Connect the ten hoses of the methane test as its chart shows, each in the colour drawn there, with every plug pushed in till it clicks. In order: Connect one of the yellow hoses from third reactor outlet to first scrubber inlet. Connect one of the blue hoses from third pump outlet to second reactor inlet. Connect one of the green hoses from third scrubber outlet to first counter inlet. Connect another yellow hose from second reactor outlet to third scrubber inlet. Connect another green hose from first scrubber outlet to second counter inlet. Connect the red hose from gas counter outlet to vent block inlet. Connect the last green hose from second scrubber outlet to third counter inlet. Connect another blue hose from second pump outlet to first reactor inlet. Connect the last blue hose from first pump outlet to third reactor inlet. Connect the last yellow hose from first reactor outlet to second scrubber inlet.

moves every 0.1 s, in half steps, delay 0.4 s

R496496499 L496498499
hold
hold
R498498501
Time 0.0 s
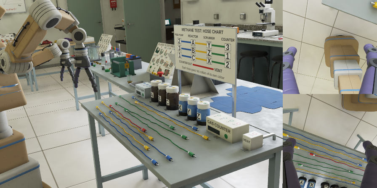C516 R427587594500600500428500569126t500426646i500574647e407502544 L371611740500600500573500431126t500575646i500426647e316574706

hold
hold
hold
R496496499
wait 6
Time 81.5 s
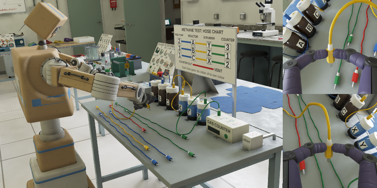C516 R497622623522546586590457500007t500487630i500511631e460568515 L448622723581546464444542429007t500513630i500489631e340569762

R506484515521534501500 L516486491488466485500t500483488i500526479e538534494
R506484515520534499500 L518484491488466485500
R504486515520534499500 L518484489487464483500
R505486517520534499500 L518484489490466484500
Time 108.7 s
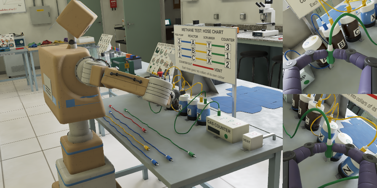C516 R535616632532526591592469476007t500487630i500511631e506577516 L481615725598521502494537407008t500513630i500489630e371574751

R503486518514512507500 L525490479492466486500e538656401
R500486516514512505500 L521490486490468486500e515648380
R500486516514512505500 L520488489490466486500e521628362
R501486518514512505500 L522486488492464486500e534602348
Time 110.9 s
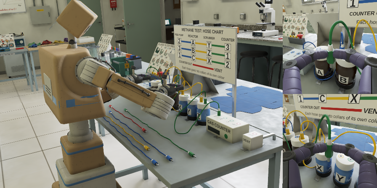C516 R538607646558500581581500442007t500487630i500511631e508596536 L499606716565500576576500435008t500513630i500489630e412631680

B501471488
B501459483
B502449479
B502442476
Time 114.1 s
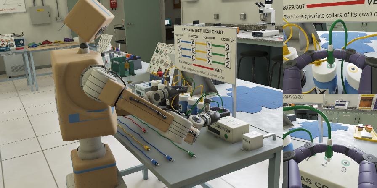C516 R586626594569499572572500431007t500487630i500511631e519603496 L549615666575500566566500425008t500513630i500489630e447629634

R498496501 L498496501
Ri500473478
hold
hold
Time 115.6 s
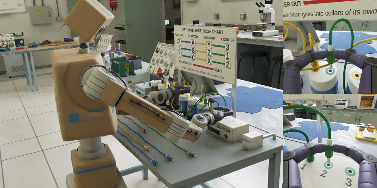C516 R590628599570500572572500430007t500487630i500511631e517606503 L553617669575500566566500425008t500513630i500489630e449629636

R498510499 L498510501
R498512501 L498514499
R496518501 L496518501
R496524499e485518512 L496524501
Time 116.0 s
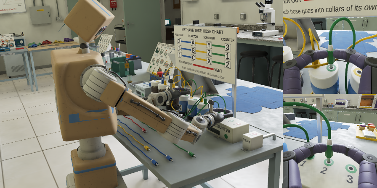C516 R590629599570500572572500430007t500487630i500511631e517607504 L553620669575500566566500425008t500513630i500489630e448629636

R498524499 L498522501
R496524501 L498524501
R498522501
R498518501 L499518502
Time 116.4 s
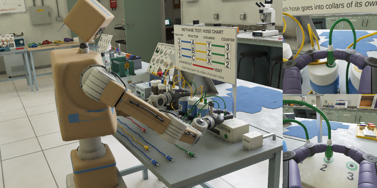C516 R590632599570499572572500430007t500487630i500511631e515608506 L553622669575499566566500425008t500513630i500489630e448629636

R496502501 L498506501
R496494499 L498496501
R496492499 L496494501
hold
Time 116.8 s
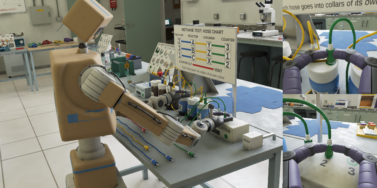C516 R590634599570498572572500430007t500487630i500511631e514610508 L553624669575499566566500425008t500513630i500489630e448629635

L496496501
hold
L496498501
L496506501
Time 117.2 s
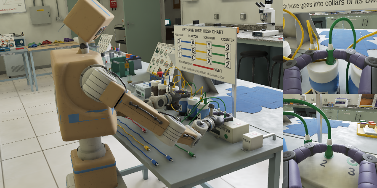C516 R590634599570500572572500430007t500487630i500511631e514610506 L553624669575500566566500425008t500513630i500489630e448629635

L496514501
L496520501
L496526501
hold
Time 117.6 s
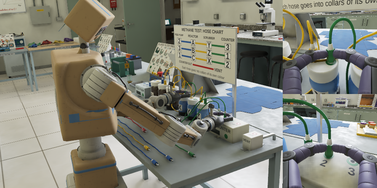C516 R590634599570500572572500430007t500487630i500511631e514610505 L553624669575500566566500425008t500513630i500489630e448629635

L498518501
L498506501
L496496501
L496494501
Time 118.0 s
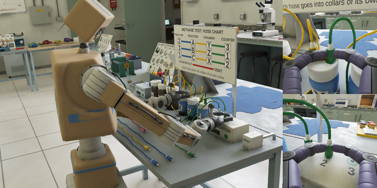C516 R590634599570500572572500430007t500487630i500511631e514610506 L553624669575498566566500425008t500513630i500489630e447629635

hold
hold
L496492501
L498488501
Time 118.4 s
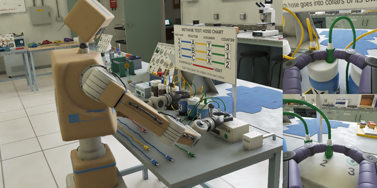C516 R590634599570500572572500430007t500487630i500511631e514610506 L553624669575500566566500425008t500513630i500489630e447629635

L498484501e508494508
L496486501
L496490501
hold
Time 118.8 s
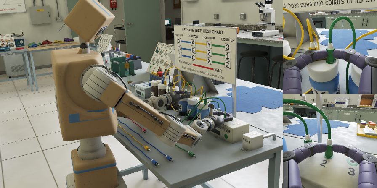C516 R590634599570500572572500430007t500487630i500511631e514610505 L553624669575500566566500425008t500513630i500489630e447629635

hold
hold
L498490501
L498486501
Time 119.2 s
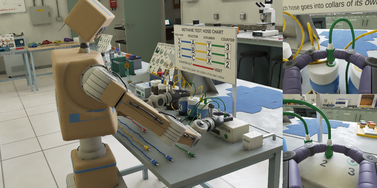C516 R590634599570500572572500430007t500487630i500511631e514610505 L553622669576500566566500424008t500513630i500489630e448629636

L499488498
L502488493
L511492489
L521498486e529484494
L529500492e538478502
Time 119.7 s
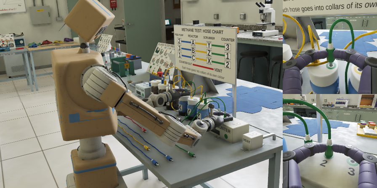C516 R590634599570500572572500430007t500487630i500511631e514610505 L553621669575500566566500425008t500513630i500489630e448629636

L535500501e540476502
L537500507
L531498506
L513496503
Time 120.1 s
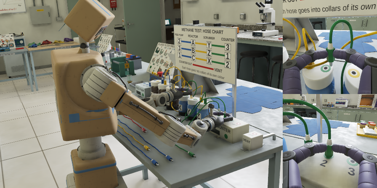C516 R590634599570500572572500430007t500487630i500511631e514610505 L556620667575500566566500425008t500513630i500489630e451627635

L493494498
L471494493
L457490493
L454488500
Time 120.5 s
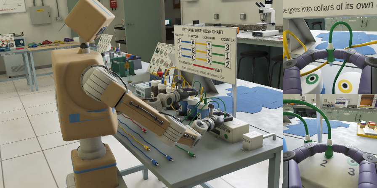C516 R590634599570500572572500430007t500487630i500511631e514610505 L564621668575500566566500425008t500513630i500489630e459622634

L456486508
L468488513
L479492514
L488496509
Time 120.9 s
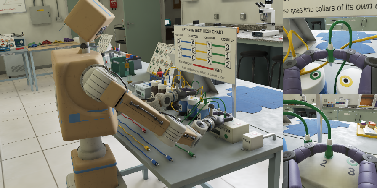C516 R590634599570500572572500430007t500487630i500511631e514610505 L560620667576500565565500424008t500513630i500489630e455625635

L495496503
hold
hold
L498504499
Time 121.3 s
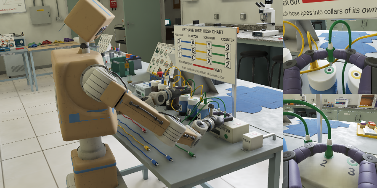C516 R590634599570500572572500430007t500487630i500511631e514610505 L553618669576500565565500424008t500513630i500489630e450628638

L498510499
L498508501
L496506501
L496506501
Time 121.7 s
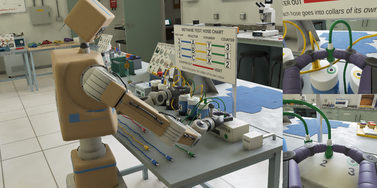C516 R590634599570500572572500430007t500487630i500511631e514610505 L553618669575500566566500425008t500513630i500489630e449628638

L498508499
L498508499
L498508501
hold
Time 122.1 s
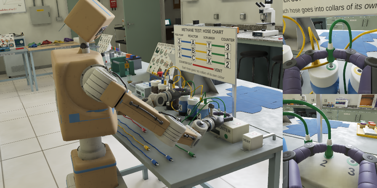C516 R590634599570500572572500430007t500487630i500511631e514610505 L553621669575500566566500425008t500513630i500489630e449629638

Rt500518487i500473479
hold
hold
L496506499
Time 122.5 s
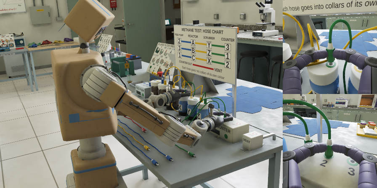C516 R590634599570500572572500430007t500487630i500511631e514610505 L553622669575500566566500425008t500513630i500489630e449629637

L496508499
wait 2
L496498501
L496496501
hold
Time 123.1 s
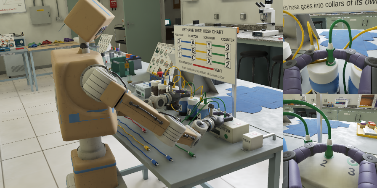C516 R590634599570500572572500430007t500487630i500511631e514610506 L553623669575500566566500425008t500513630i500489630e448629637

hold
hold
hold
L496494501
hold
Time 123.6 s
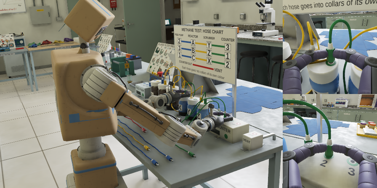C516 R590634599570500572572500430007t500487630i500511631e514610505 L553623669575500566566500425008t500513630i500489630e448629637

hold
Lt500491495i500514492
Lt500499500i500501500
Lt500502500i500498500
Lt500504500i500496500
Lt500510501i500490500
Lt500508500i500491500
Lt500504500
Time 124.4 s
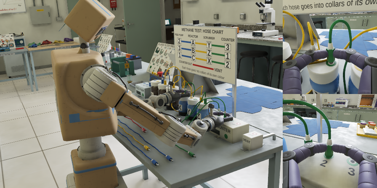C516 R590634599570500572572500430007t500487630i500511631e514610505 L553623669575500566566500425008t500514630i500489630e448629637

Lt500500499
hold
hold
hold
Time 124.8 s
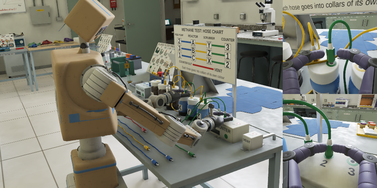C516 R590634599570500572572500430007t500487630i500511631e514610505 L553623670575500566566500425024t500522631i500481631e448629637

hold
L496498499
hold
L493496496
L490496494
L484496488
L478496479
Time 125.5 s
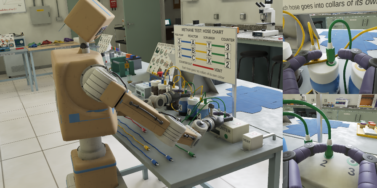C516 R590634599570500572572500430007t500487630i500511631e514610505 L553623669575500566566500425027t500522630i500479630e448629637

L482496470497506503500
L493494458492512510500
L505494451490518515500
L515494446488524518500
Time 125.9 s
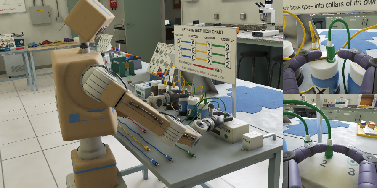C516 R590634599570500572572500430007t500487630i500511631e514610505 L550623667576500565565500424027t500522630i500479630e447630637

L514494453490522515500
L511494464491518513500
L508494477494512508500
L502496491
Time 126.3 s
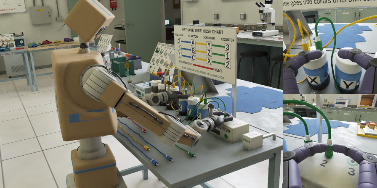C516 R590634599570500572572500430007t500487630i500511631e514610505 L550623657582511557557501418027t500522630i500479630e444631634

hold
hold
L503496503t500494500i500505500e509496510
L508496506
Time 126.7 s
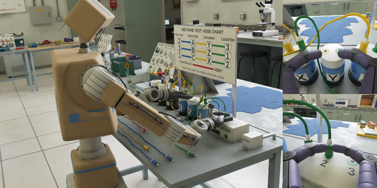C516 R590634599570500572572500430007t500487630i500511631e514610505 L553622650586520546547500412027t500522630i500479630e445630633

L515496508498500501500i500505500
L520498511t500497500i500505500
L522498513i500505500
L522496513t500503500i500505500
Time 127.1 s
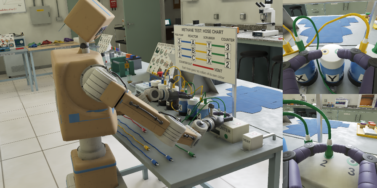C516 R590634599570500572572500430007t500487630i500511631e514610505 L554622650586520546547500412022t500519630i500480630e446630634

L522496513i500505500
L525496514i500505500
L529496517i500505500
L534496518i500505500
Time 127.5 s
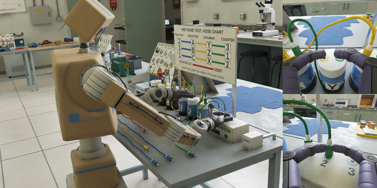C516 R590634599570500572572500430007t500487630i500511631e514610505 L559623653586521546547500412012t500515630i500486631e449628635

L536496519i500505500
L534496518t500493498i500506496
L534496518t500494500i500503500e531478515
L534496518500502500500t500494500i500504500
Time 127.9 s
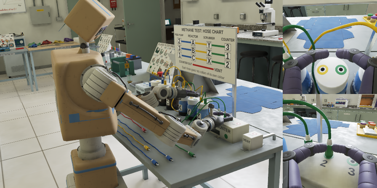C516 R590634599570500572572500430007t500487630i500511631e514610505 L566622656586521546548500412010t500519630i500492631e453626636

L529496517t500496501i500503502
L525496514t500495501
L508496506t500495500
L489496497t500494499
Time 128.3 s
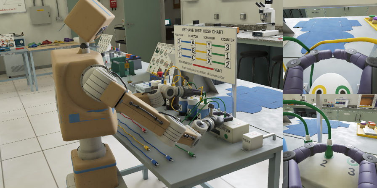C516 R590634599570500572572500430007t500487630i500511631e514610505 L574622660586521546547500412000t500513629i500497629e460622638

L467496486t500494499
L448496477t500494499
L439496473t500494498
L436496472t500493498
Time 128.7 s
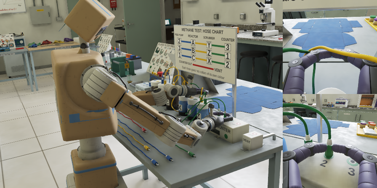C516 R590634599570500572572500430007t500487630i500511631e514610505 L578622662586521546547500412000t500510631i500497632e463619639

L436496470t500493498e465520493
L438496469t500494495i500510493
L448496477t500499497i500502497
L462496483i500501497
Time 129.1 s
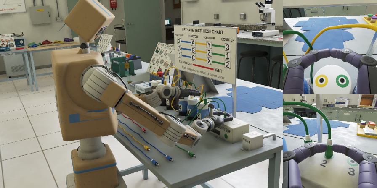C516 R590634599570500572572500430007t500487630i500511631e514610505 L568622657587521545546500411000t500507632i500495633e456624638

L479496491t500498498i500503497
Lt500497498i500504497
Lt500497498
L498498501
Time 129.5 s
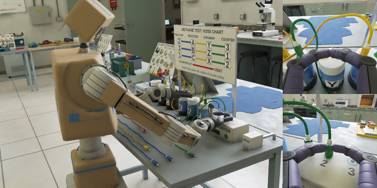C516 R590634599570500572572500430007t500487630i500511631e514610506 L556622651587521545546500411000t500507631i500494632e448629636

L496498501
L491498506501496498500t500502499i500499499
L487498512505492495500t500510500i500490500
L482498519508486490500t500516500i500484500
L478498527509482487500i500485500
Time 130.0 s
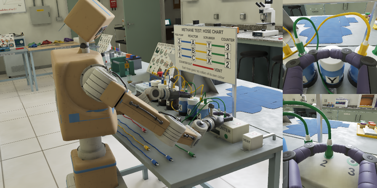C516 R590634599570500572572500430007t500487630i500511631e514610506 L555622651586521546547500412000t500507631i500494631e447629635

L481498528509484487500i500491500
L484500531509486487500
L487500537508486490500t500500499
L491498538506486490500t500499500
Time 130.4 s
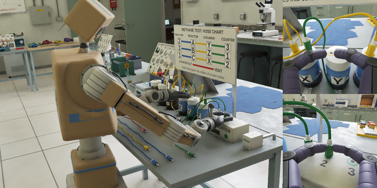C516 R590634599570500572572500430007t500487630i500511631e514610506 L552622654584514553553501415018t500518631i500484631e446630634

L494498531506490492500i500501500
L495498520505494495500
L495496512e508498508
Le508498506
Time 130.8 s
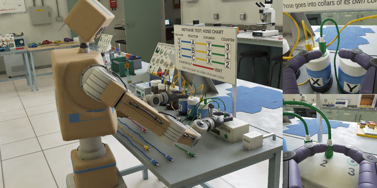C516 R590634599570500572572500430007t500487630i500511631e514610506 L549622662578504562562501422028t500523630i500478631e444631634

hold
hold
hold
L501496504
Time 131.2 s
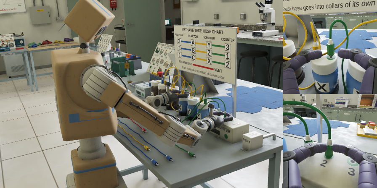C516 R590634599570500572572500430007t500487630i500511631e514610505 L549622666576500565565500424026t500522630i500479631e445630636

L506498507
L511498511
L514496515
L512496515
L509496510
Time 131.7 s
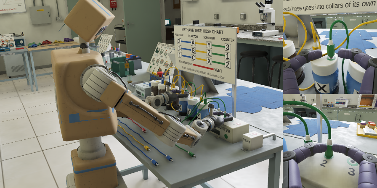C516 R590634599570500572572500430007t500487630i500511631e514610505 L549622666576500565565500424026t500522630i500479631e445630636

hold
hold
hold
Lt500495500i500505500
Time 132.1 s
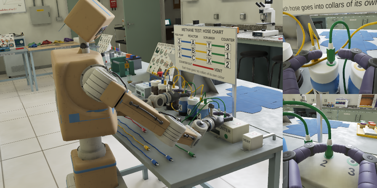C516 R590634599570500572572500430007t500487630i500511631e514610505 L553622669576500565565500424026t500522630i500479631e448629637

hold
Li500505500
Lt500497500i500506500
Lt500497500i500505500
Li500506500
Lt500496500i500506500
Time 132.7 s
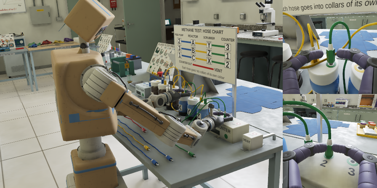C516 R590634599570500572572500430007t500487630i500511631e514610505 L553622669576500565565500424020t500519630i500482631e448629637

Lt500496500i500506500
Lt500498498i500505497
Lt500491493i500516489
Lt500485488i500524480
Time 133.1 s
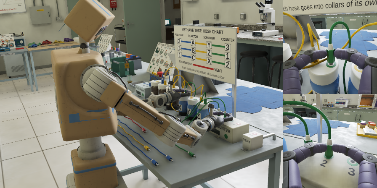C516 R590634599570500572572500430007t500487630i500511631e514610505 L553622669576500565565500424011t500515630i500488631e448629637

Lt500482487i500526478
Lt500481487i500527478
hold
hold
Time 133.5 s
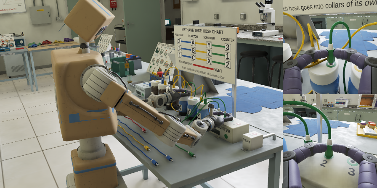C516 R590634599570500572572500430007t500487630i500511631e514610505 L553622669576500565565500424008t500515631i500490632e448629637

Lt500482487
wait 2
L498502501
L498508501
L496516499
L496524499
L498524501
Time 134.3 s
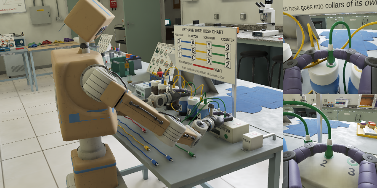C516 R590634599570500572572500430007t500487630i500511631e514610505 L553622669576500565565500424008t500514630i500490631e448629637

hold
L498508501
L498498501
L498494501
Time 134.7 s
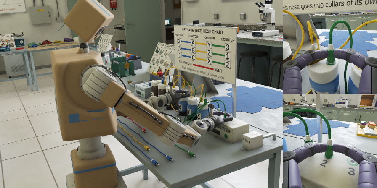C516 R590633599570500572572500430007t500487630i500511631e514610506 L553624669576499565565500424007t500513630i500490631e448629637

L498492501
hold
hold
Rt500509494i500484491 Lt500490494i500516491
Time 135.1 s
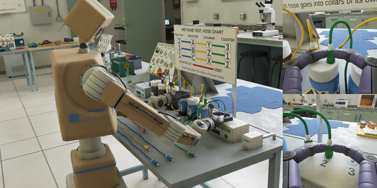C516 R590633599570500572572500430007t500487630i500511631e514610506 L553624669576500565565500424007t500513630i500489631e448629637

Rt500500499i500499500 Lt500499500i500501500
Rt500498500i500502500 Lt500502500i500498500
Rt500496500i500504500 Lt500504500i500496500
Rt500490500i500511499 Lt500510499i500489499
Rt500492500 Lt500509500i500489499
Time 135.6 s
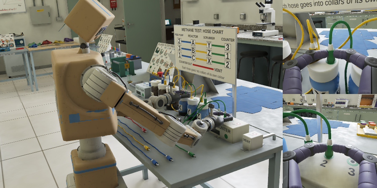C516 R590633599570500572572500430007t500487630i500511631e514610505 L553624669576500565565501424007t500514630i500490631e448629637

Ri500507499 Lt500504500i500493500
Rt500500499i500502500
Rt500501500
Rt500501500
